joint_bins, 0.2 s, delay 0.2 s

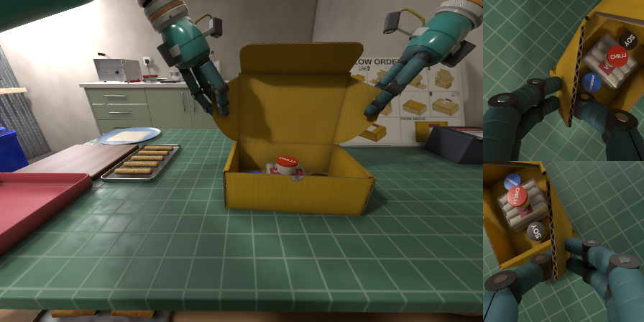R joints 79 77 -52 93 108 -70 61, 553 -247 160, 15 46 -87, 88 -47 -10, 2, tips 0 -9 145, 12 9 147, -12 10 147. L joints 79 42 -38 94 74 -86 96, 569 42 157, 20 -42 -88, -80 -59 11, 0, tips 0 8 147, 12 -9 147, -12 -10 147. Torso joints 433. Base. Head 0 26. Camera 195 0 220, 90 0 -43, 0 -100 0

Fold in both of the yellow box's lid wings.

126 139 124 156 104 150 202 0 128 144 119 128 115 122 128 115 121 126 129 126 137 119 131 160 0 128 115 117 128 139 121 128 139 121 128 128 128 128 128 128
